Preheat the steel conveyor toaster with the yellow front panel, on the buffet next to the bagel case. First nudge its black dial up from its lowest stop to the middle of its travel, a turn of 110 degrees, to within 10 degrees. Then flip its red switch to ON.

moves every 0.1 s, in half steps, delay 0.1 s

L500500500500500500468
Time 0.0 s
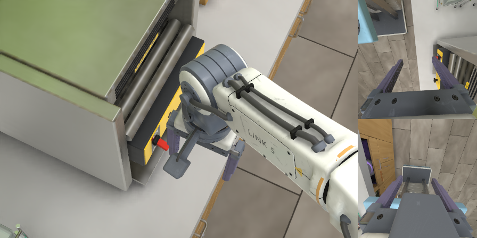C563 R628704309500600500590500456080e642612243 L518695328500600500410500544080e560611271

L501506507504500504500
L503514519508498512500
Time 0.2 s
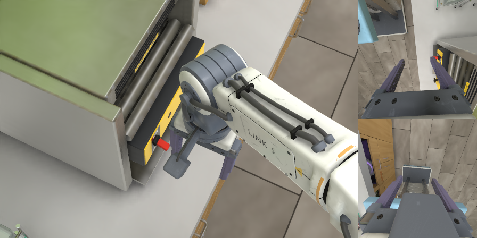C563 R628704309500600500590500456080e642612243 L518695328500600500410499544048e560611271

L505526536514496522500
L507536550522492531500
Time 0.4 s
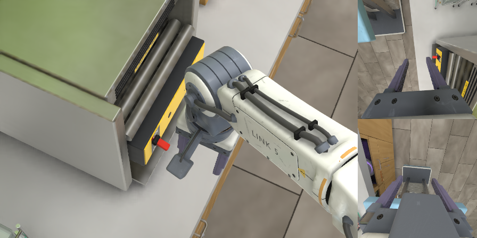C563 R628704309500600500590500456080e642612243 L518697331495600503410494543048e561611270

L508542560528492537500
L508544566530490540500
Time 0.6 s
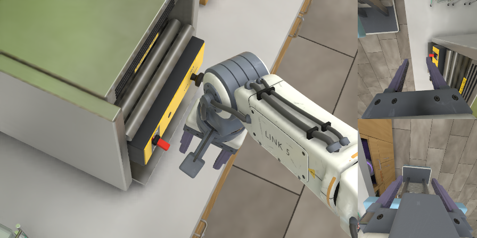C563 R628704309500600500590500456080e642612243 L519700335484598510410482540048e562611269

L509544567530492543500
L512544567532492541500
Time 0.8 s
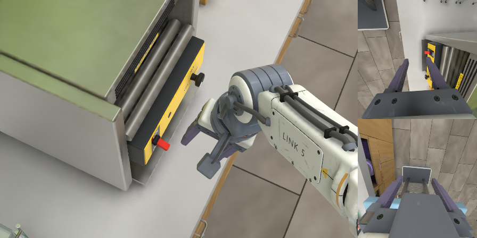C563 R628704309500600500590500456080e642612243 L519704341472594517412468535048e562611269

L513542566530492540500
L513540563529492536500
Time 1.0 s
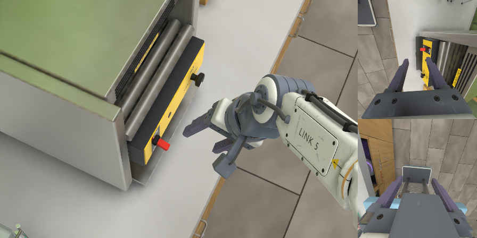C563 R628704309500600500590500456080e642612243 L520708346461589524416455530048e561611271

L512536562529492536500
L512536562530492537500
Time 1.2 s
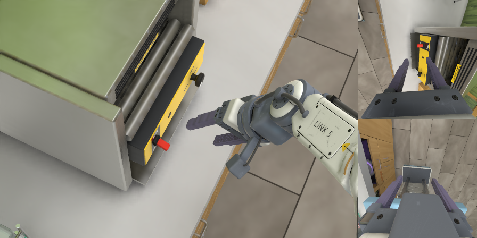C563 R628704309500600500590500456080e642612243 L521711351451582529421444525048e560611276

L511536563530492540500
L512536567532492541500
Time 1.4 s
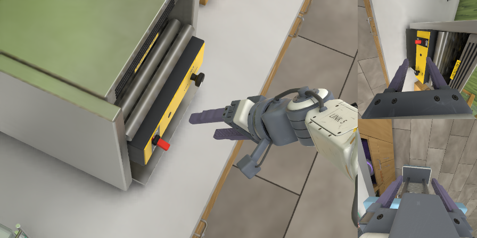C563 R628704309500600500590500456080e642612243 L522714355442574534427434518048e561613285

L513536569533494540500
L516536569533494540500
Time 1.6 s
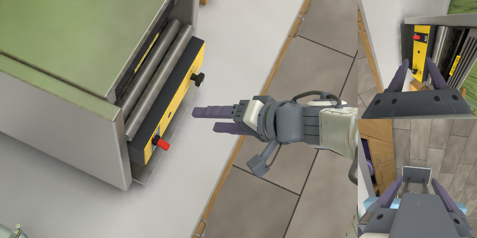C563 R628704309500600500590500456080e642612243 L523718361433564538435425511048e563616296

L516536569534494542500
L516536566534492542500
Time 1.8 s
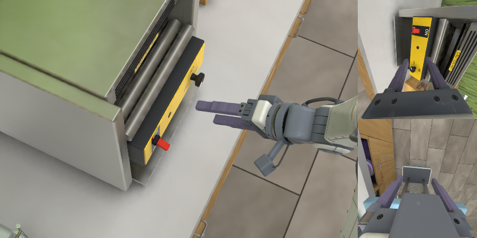C563 R628704309500600500590500456080e642612243 L524721366426552542444417502048e567621308

L518536565533492543500
L518536562532492541500
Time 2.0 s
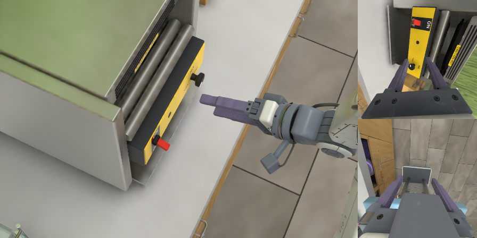C563 R628704309500600500590500456080e642612243 L525724372419538545454411493048e572630320

L516536560530492540500
L517534555529492538500
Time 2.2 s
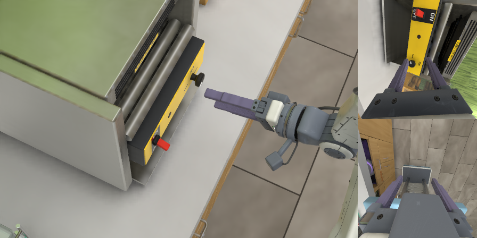C563 R628704309500600500590500456080e642612243 L527727377414525545465408484048e577640330

L514530546525494534500
L514524536520496528500
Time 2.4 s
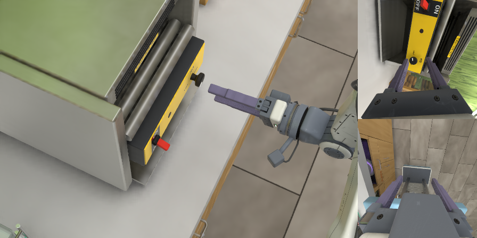C563 R628704309500600500590500456080e642612243 L528729381411512545475406476048e580650337

L509518525513496521500
L505512517509498513500
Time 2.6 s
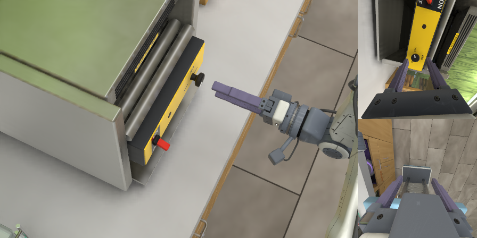C563 R628704309500600500590500456080e642612243 L529731384410504544482406472048e582657340

hold
L501502504503500503500
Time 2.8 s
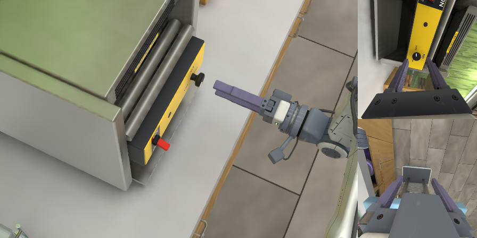C563 R628704309500600500590500456080e642612243 L529732385410501544485406470048e582660341

hold
hold
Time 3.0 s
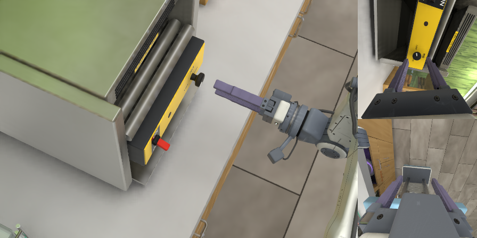C563 R628704309500600500590500456080e642612243 L529732385410500544485406469048e582660342

L497500503
L482500510
L465500518
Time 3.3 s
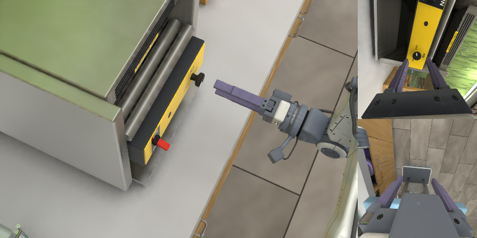C563 R628704309500600500590500456080e642612243 L529732385410500544485406469048e582660342

L452500521
L451500523500500500496
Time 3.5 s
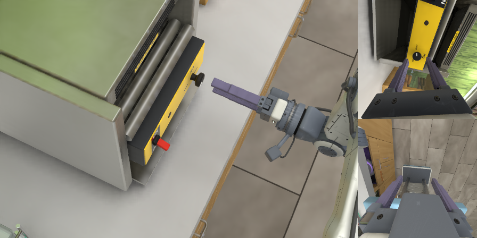C563 R628704309500600500590500456080e642612243 L526732387410500544485406469048e579660343

L458500519
L468500515
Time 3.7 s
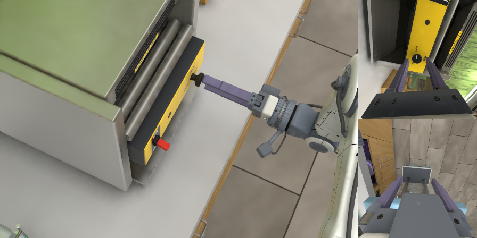C563 R628704309500600500590500456080e642612243 L522732388410500543485406469044e575661343

L481498509
hold
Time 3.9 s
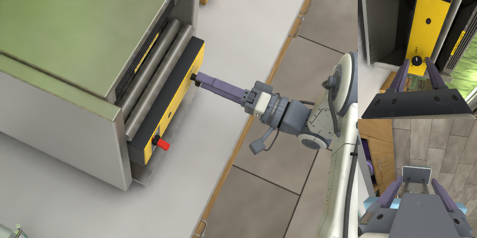C563 R628704309500600500590500456080e642612243 L520732390410500543485406469044e574661344

hold
L500500500500500500460
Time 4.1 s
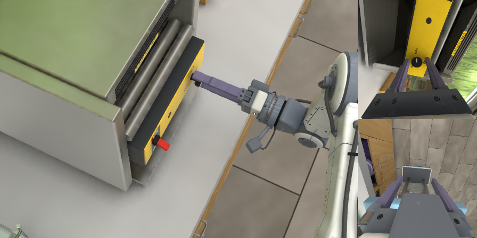C563 R628704309500600500590500456080e642612243 L519732390410500544485406469044e573661344

L500500500500500500460
L500500500500500500468
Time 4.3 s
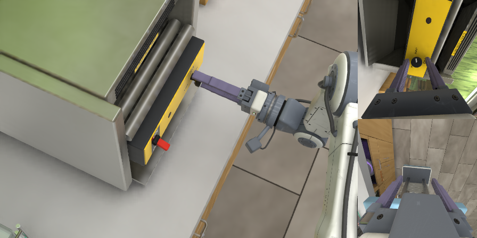C563 R628704309500600500590500456080e642612243 L519732390410500544485406470029e573661344

hold
hold
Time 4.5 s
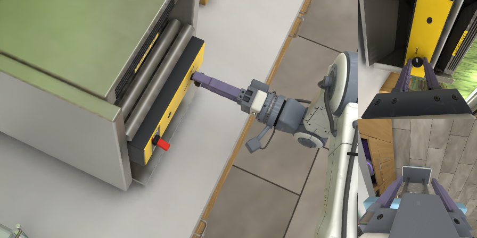C563 R628704309500600500590500456080e642612243 L519732390410500544485406469030e573661344

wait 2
L500498500477500513500
L500498500449500527500
L500498500417500542500
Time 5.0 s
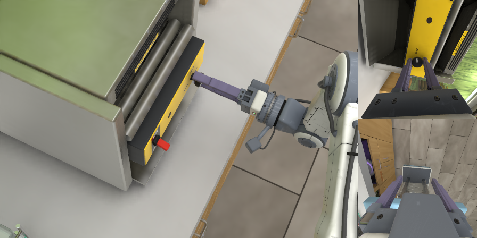C563 R628704309500600500590500456080e642612243 L519732390410500544487404475030e573661344

L500498500394500552500
L500496500380500558500
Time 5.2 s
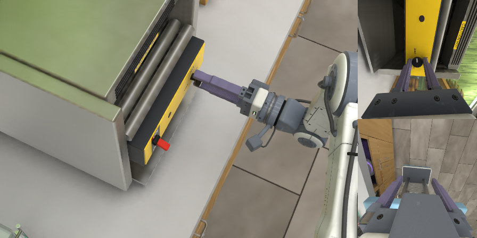C563 R628704309500600500590500456080e642612243 L519732390410500544499400499030e573661344

L500496500375502561500
L500496500373502562500
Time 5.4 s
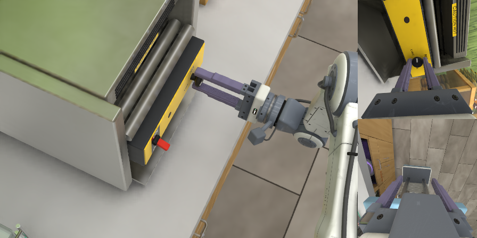C563 R628704309500600500590500456080e642612243 L519732390410500543515407532030e573661344

L500496500373502562500
L500496500380500558500
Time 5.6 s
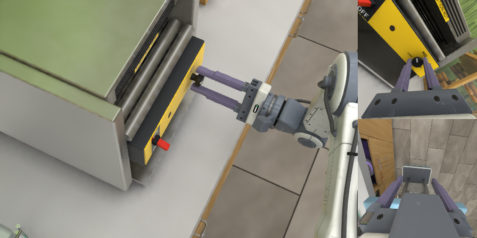C563 R628704309500600500590500456080e642612243 L519732390410501544530428562030e573661344

L500496500392500553500
L500496500413500543500
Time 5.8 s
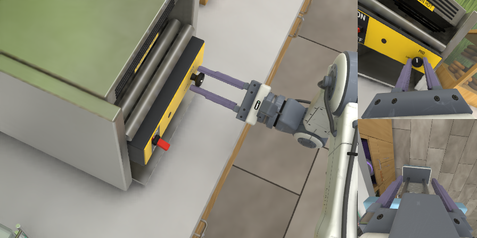C563 R628704309500600500590500456080e642612243 L519732390410501544539458582030e573661344

L500496500434500532500
L500496500459500520500
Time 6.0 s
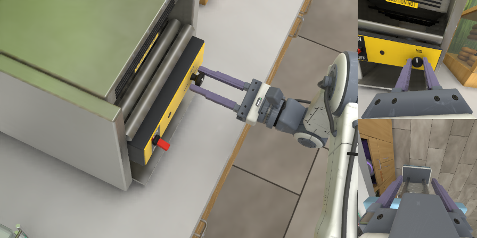C563 R628704309500600500590500456080e642612243 L519732390410500543543484589030e573661344

L500496500478500511500
hold
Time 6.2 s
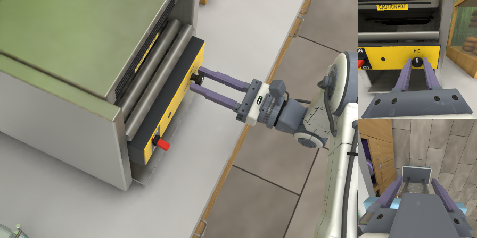C563 R628704309500600500590500456080e642612243 L519732390410500543543497590030e573661344

hold
hold
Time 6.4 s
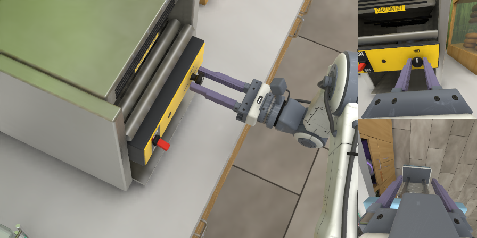C563 R628704309500600500590500456080e642612243 L519732390410500543543500590030e573661344

hold
L500496500500502500515
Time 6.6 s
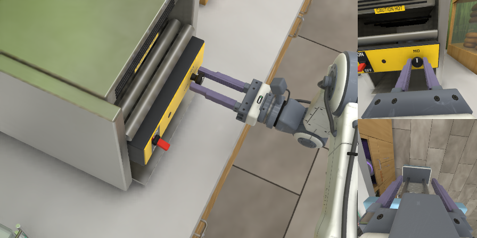C563 R628704309500600500590500456080e642612243 L519732390410500543543500590030e573661344

hold
L499500499499500501500
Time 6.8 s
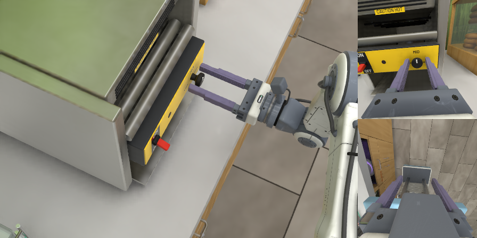C563 R628703309500600500590500456080e642612243 L519731390410500544544500590045e573660344

hold
L507502496
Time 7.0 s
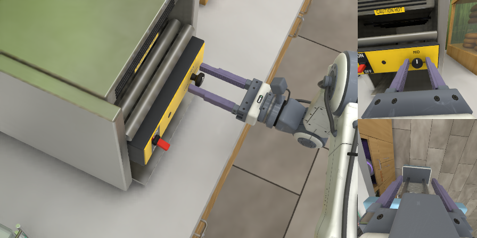C563 R628704309500600500590500456080e642612243 L519732390410500544544500590045e573661344

L520502490500500500500
L534502481
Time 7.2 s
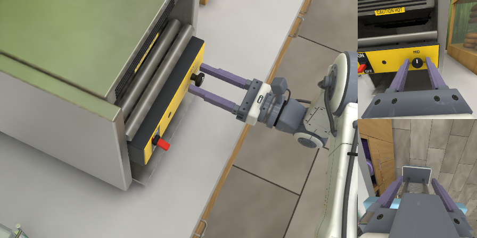C563 R628704309500600500590500456080e642612243 L520732390410500544544500590045e574661344

L540504470
L532510455500500500480
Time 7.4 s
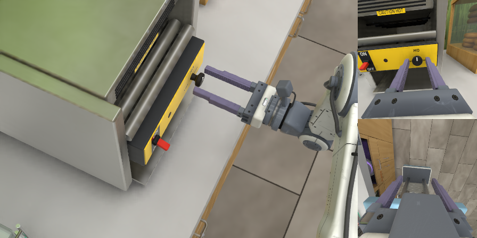C563 R628704309500600500590500456080e642612243 L522732388410500544544500590045e575661344

L515518439
L486526418500500500468
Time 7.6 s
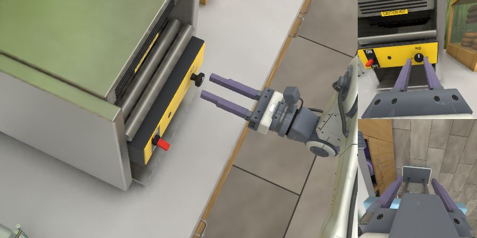C563 R628704309500600500590500456080e642612243 L525733383410500544544500590025e579661343

L459530400
L437528390
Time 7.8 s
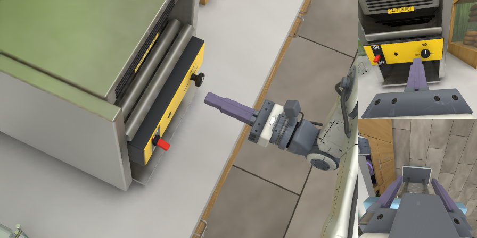C563 R628704309500600500590500456080e642612243 L523736376410500544544500590000e579662344

L423526387
L418518396
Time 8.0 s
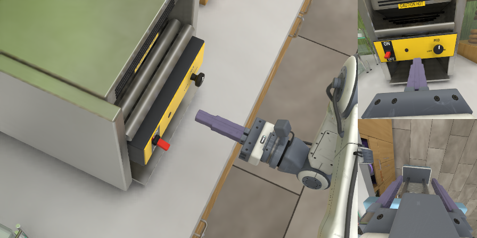C563 R628704309500600500590500456080e642612243 L517738367410500544544500590000e575665345

L420512413
L433504437
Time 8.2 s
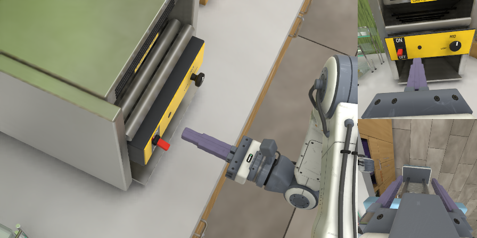C563 R628704309500600500590500456080e642612243 L510739359410500544544500590000e568668347

L450496459
L469494477
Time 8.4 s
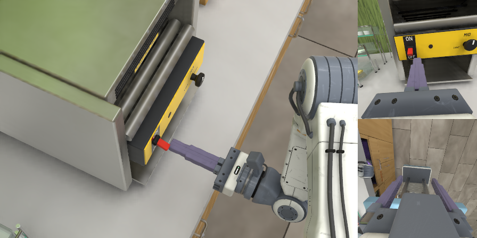C563 R628704309500600500590500456080e642612243 L506739355410500544544500590000e565669348

hold
hold
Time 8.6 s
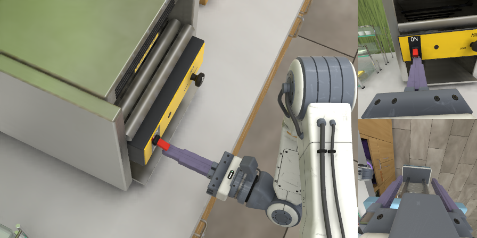C563 R628704309500600500590500456080e642612243 L503739353410500544544500590000e560669348

hold
hold
L500492500
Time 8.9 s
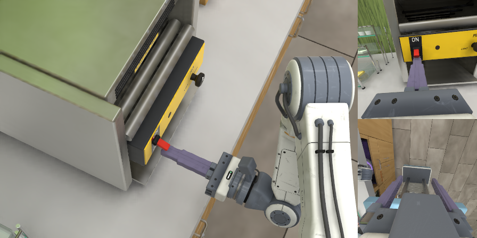C563 R628704309500600500590500456080e642612243 L503739353410500544544500590000e560669348

L500484500
L500478500
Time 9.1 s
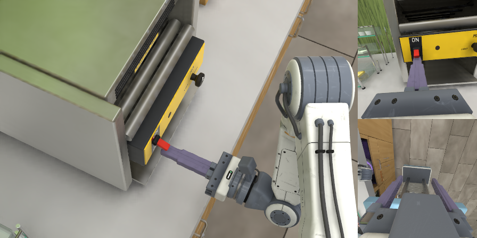C563 R628704309500600500590500456080e642612243 L503738353410500544544500590000e560668348

L500476500
L500474500
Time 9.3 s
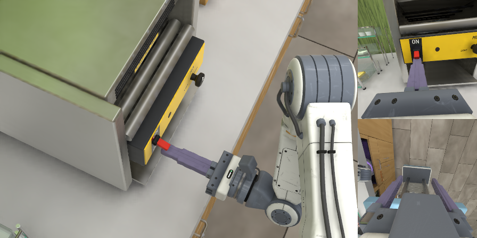C563 R628704309500600500590500456080e642612243 L503736353410500544544500590000e560666347

L497478500
L497488500
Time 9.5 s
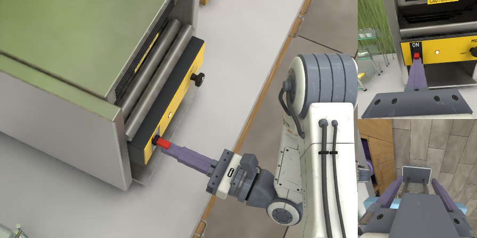C563 R628704309500600500590500456080e642612243 L503734353410500544544500590000e560664346

L500494500
hold
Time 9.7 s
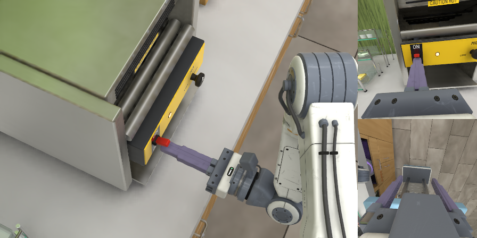C563 R628704309500600500590500456080e642612243 L503734353410500544544500590000e560663346

hold
L500500500
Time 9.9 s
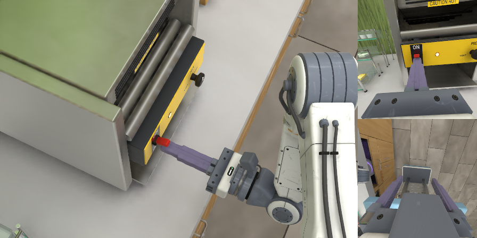C563 R628704309500600500590500456080e642612243 L503733353410500544544500590000e560663346

hold
hold
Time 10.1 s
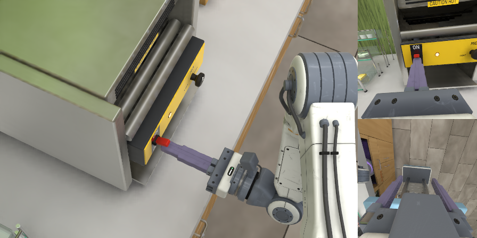C563 R628704309500600500590500456080e642612243 L503733353410500544544500590000e560663346

hold
L519504491500500500520
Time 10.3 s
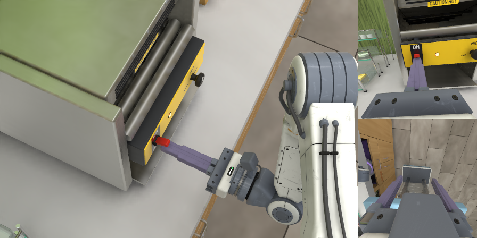C563 R628704309500600500590500456080e642612243 L503734353410500544544500590000e560663346

L539508481500500500540
L563514468500500500540
